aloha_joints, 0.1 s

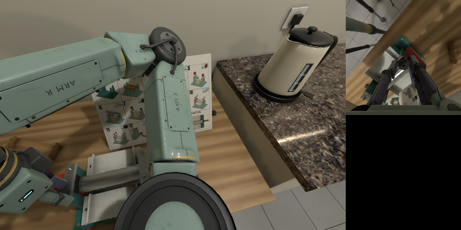R joints -2 104 -55 139 -55 100 -1, 287 249 982, 1 0 -100, 51 86 1, 30. Torso joints 618. Base. Head 2 52. Camera 231 2 1340, 62 2 -79, 3 -100 0
[-0.030, 1.817, -0.967, 2.424, -0.953, 1.753, -0.024, 0.25, 0.618, 0.000, 0.000, 0.000, 0.027, 0.907]

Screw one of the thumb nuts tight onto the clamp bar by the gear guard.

[-0.030, 1.820, -0.971, 2.418, -0.949, 1.755, -0.500, 0.25, 0.617, 0.000, 0.000, 0.000, 0.027, 0.907]
